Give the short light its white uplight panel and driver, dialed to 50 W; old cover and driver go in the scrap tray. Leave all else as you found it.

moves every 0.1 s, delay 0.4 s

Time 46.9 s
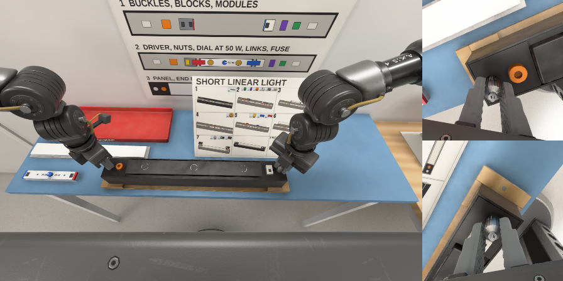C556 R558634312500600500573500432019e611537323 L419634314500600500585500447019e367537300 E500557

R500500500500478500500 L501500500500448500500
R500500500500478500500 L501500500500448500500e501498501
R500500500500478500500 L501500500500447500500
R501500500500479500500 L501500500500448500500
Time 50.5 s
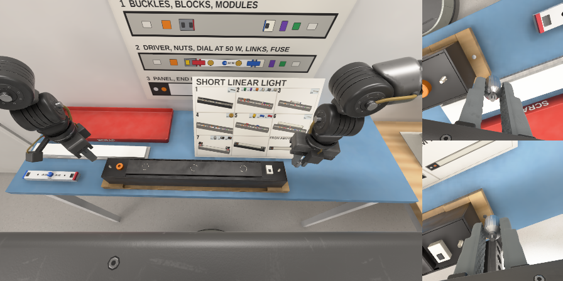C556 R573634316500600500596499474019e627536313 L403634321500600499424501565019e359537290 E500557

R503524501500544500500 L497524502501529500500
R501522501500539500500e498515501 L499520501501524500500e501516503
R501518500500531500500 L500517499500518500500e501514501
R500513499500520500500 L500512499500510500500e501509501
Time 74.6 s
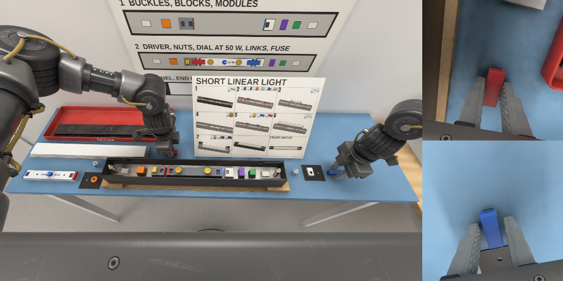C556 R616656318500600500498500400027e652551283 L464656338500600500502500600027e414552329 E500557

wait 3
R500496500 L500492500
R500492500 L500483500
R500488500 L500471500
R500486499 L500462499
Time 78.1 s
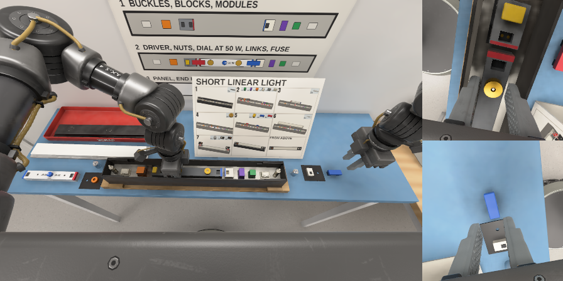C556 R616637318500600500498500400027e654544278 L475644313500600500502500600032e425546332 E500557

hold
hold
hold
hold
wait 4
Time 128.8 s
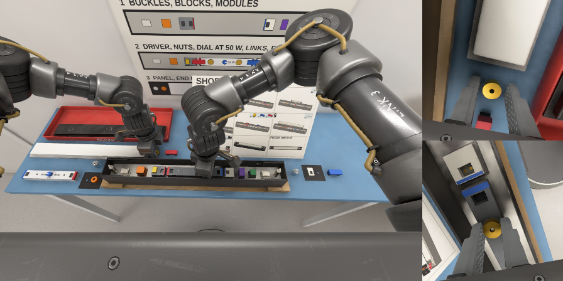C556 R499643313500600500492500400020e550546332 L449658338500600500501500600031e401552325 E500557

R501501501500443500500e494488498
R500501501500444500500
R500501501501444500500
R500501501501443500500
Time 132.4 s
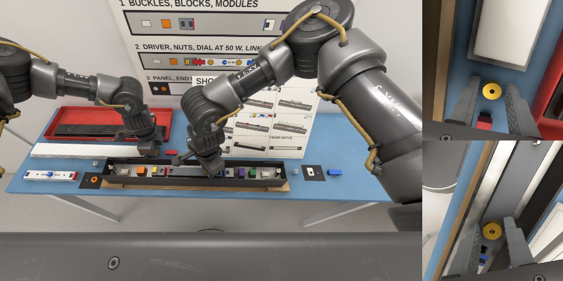C556 R500643313500600500449501586028e548541331 L448659338500600500501500600031e401553325 E500557

R500500500501557500500
R500500500501557500500
R500500500500557500500e499498500
R500500500500557500500
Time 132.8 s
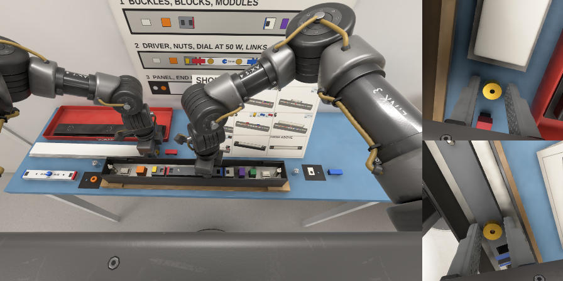C556 R500642313500600499538501593028e551546332 L449658338500600500501500600031e401552325 E500557

R500500500500557500500e499501500
R500500499500557500500e499499500
R500499500500557500500e498495500
R500500500500557500500
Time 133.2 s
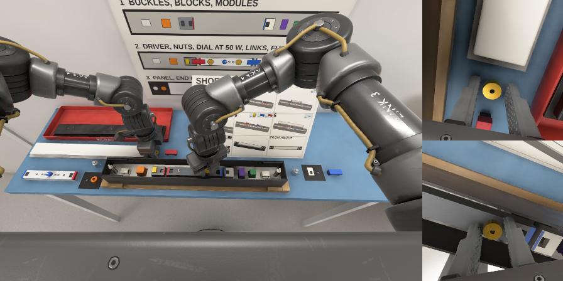C557 R500643313500600500590500544028e551548332 L448659338500600500501500600031e401553325 E500557

R500500500500557500500e501503500 Le500500500
R500500500500557500500e498497500
R500500500500557500500
R500500499500557500500e501505500
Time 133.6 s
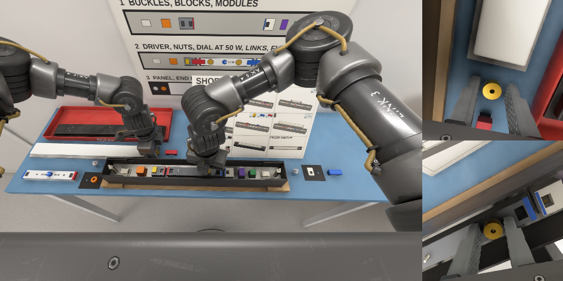C557 R499643313500600500593500464028e551547332 L448658338500600500501500600031e401552325 E500557

R500500500500557500500e500496500
R501500500500557500500e498495500
R500500499499557500500
R500499500500557500500
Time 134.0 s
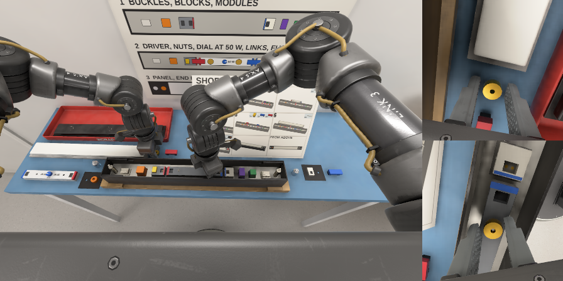C556 R500643313500600500536500407028e551548332 L448658338500600500501500600031e401552325 E500557

R500500500500553500484e502509500
R501500500500531500500
R500500500500504500500
R500500499500475500500
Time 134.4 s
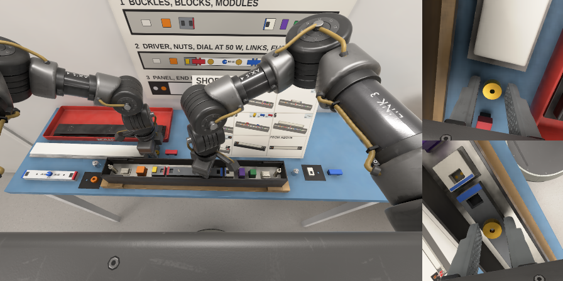C556 R500643313500600500456500410028e551548332 L449658338500600500501500600031e401552325 E500557

R500500500500454500500e498491500 Le500501500
R500500500500445500500
R500500500500443500500
R500500500500443500500e495488499
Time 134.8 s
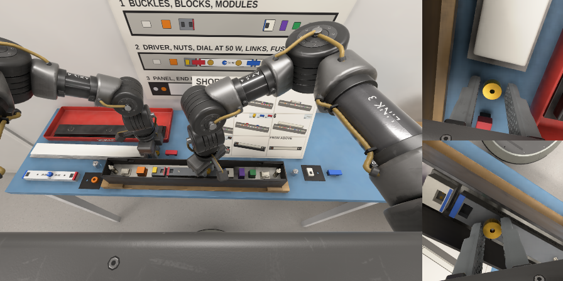C556 R500643313500600500430500428021e551551332 L448659338500600500501500600031e401553325 E500557

R500500500500443500500
R500500500500443500500
R500500500500443500500
R500500500500443500500e494489498
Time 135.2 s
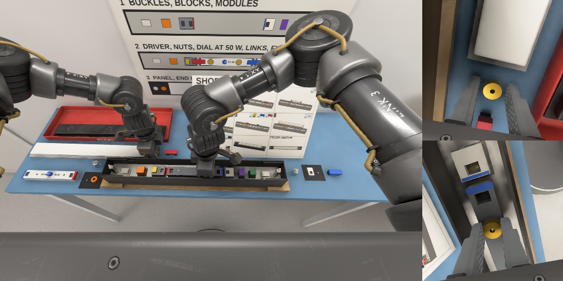C556 R500643313500600500502500400021e550547332 L448658338500600500501500600031e401553325 E500557

R500500500500443500500
R500500500500443500500
R500500501500443500500e495488498
R500500501500443500500
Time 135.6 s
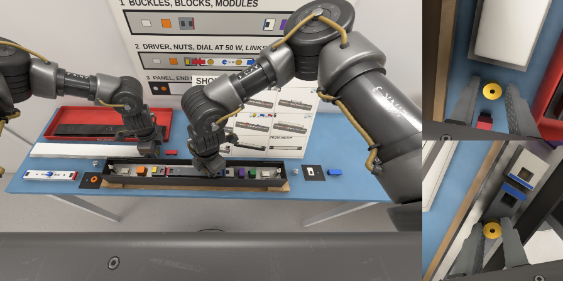C556 R500643313500600500575500433021e549543331 L448658338500600500501500600031e401553325 E500557

R500500501500444500500
R500500501500444500500e498498499
R499500501500443500500
R499500500500442500500
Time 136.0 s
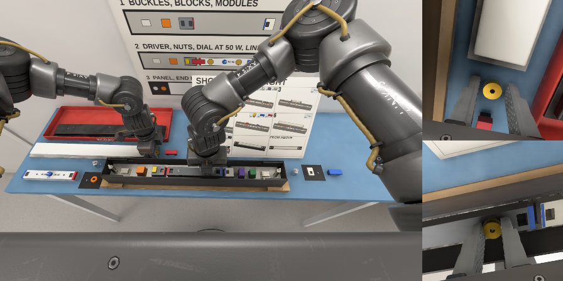C556 R500643313500600500599500510021e546538331 L448658338500600500501500600031e401552325 E500557

R499501500500443501500e502502501
R499501500500444501500
R499501500500444500500
R499501500500443500500e501503501
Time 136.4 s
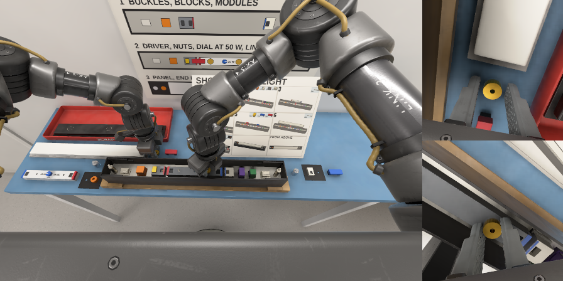C556 R500642313500600499560500580021e545535330 L448658338500600500501500600031e401552325 E500557

R499501500500443500500
R499501500500443501500e501501500
R499501500500442501500e503504501
R499501500500443500500
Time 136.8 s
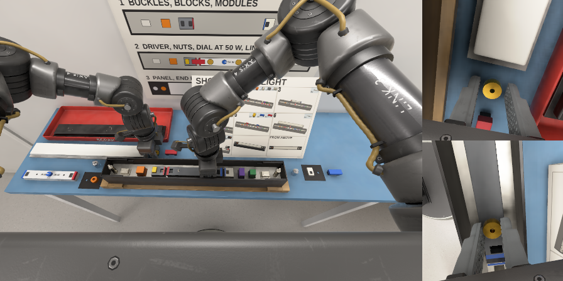C556 R500643313501600500482500598021e544534330 L448658338500600500501500600031e401553325 E500557

R499501499500444500500
R499501499500444500500
R499501499500447500500
R500501499500466500500
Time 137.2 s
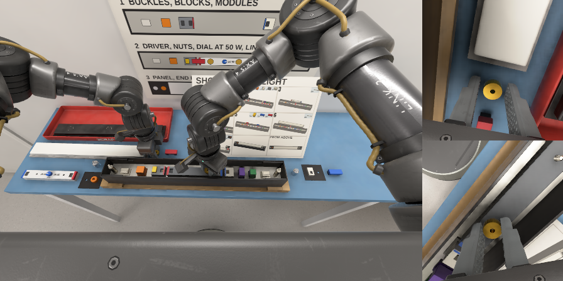C556 R500642313500600500415500552021e545535330 L448658338500600500501500600031e401553325 E500557

hold
hold
R500501499500500500500
hold
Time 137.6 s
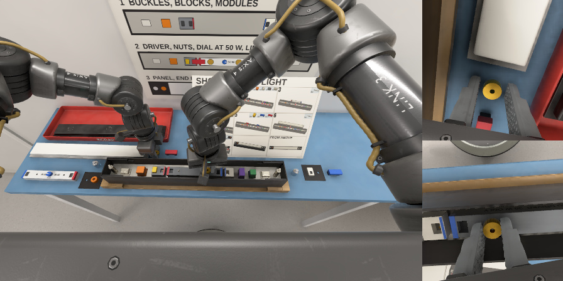C556 R500643313500600500402500479021e543532329 L448658338500600500501500600031e401553325 E500557

hold
R500500500500500500500
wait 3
R500500500500503500515
R500500499500510500507
R500500499500528500500
R500500500500546500500
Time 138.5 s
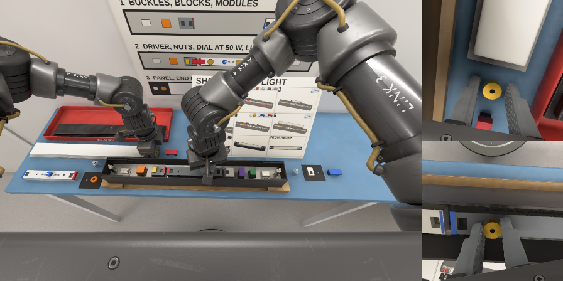C556 R500643313500600500404500473021e542532329 L448658338500600500501500600031e401553325 E500557

R500500500500555500500
R500500500500556500500
R500500500500557500500
R500500500500557500500e505509502
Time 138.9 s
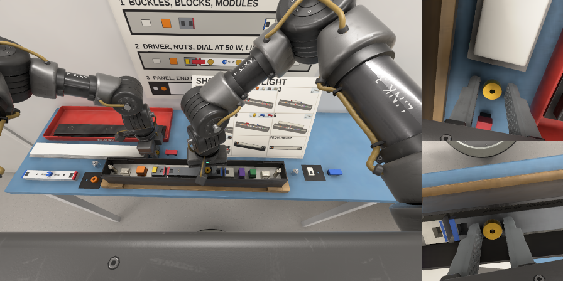C556 R500643313500600500400500501028e543533329 L449658338500600500501500600031e401552325 E500557

R500500499500556500500
R500500499500557500500
R500500500500556500500
R501500500500557500500
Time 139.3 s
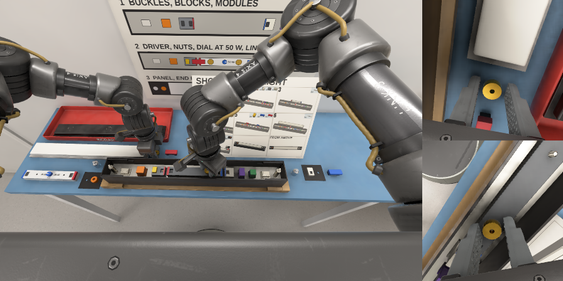C556 R500643313500600500432500574028e546538330 L448658338500600500501500600031e401552325 E500557

R501500500500557500500
R500500500500556500500e503508501 Le500501500
R500500500500556500500
R499500500501557500500
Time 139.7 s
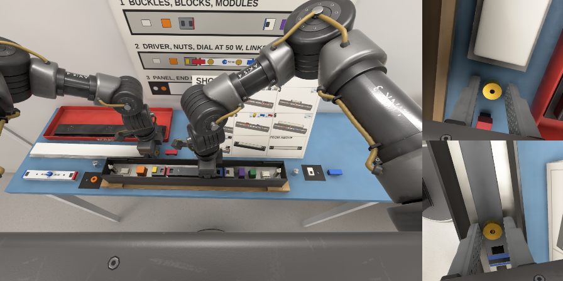C556 R499642313500600500508500600028e548542331 L448658338500600500501500600031e401552325 E500557

R500501500500558500500
R500500500500557500500e499498500
R500500500500557500500e497495500
R500500499500556500500
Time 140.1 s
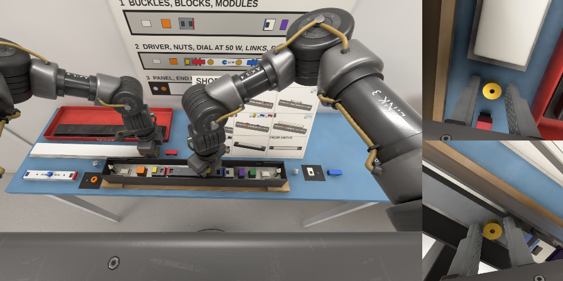C556 R500643313500600500578500562028e551546332 L448658338500600500501500600031e401553325 E500557

R500500499500557500500e499500500
R500499500500557500500e497495500
R500500500500557500500
R500500500499557500500e501504501
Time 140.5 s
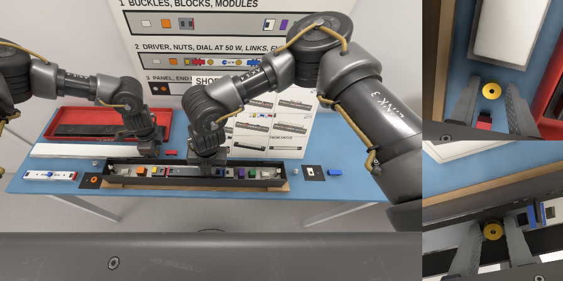C556 R500643313500600500597500474028e551548332 L448658338500600500501500600031e401553325 E500557

R500500500499556500500e499495500
R501500500500557500500
R500499500500556500500e500504501
R500500499500557500500e498498500
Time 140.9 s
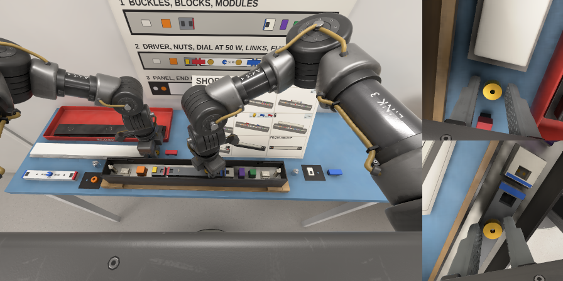C556 R500643313500600500556500417028e551548332 L448658338500600500501500600031e401553325 E500557

R500500500500557500500e497496500
R500500500500552500484
R501500499499531500500
R500499500500504500500
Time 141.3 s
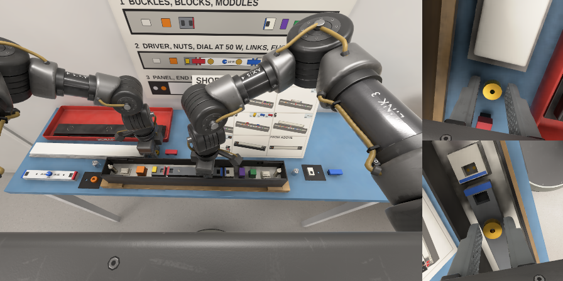C556 R499642313500600500476500403028e551548332 L448658338500600500501500600031e401552325 E500557

R500500500500477500500
R500500500500457500500e497491500
R500500500500448500500
R500500500500447500500
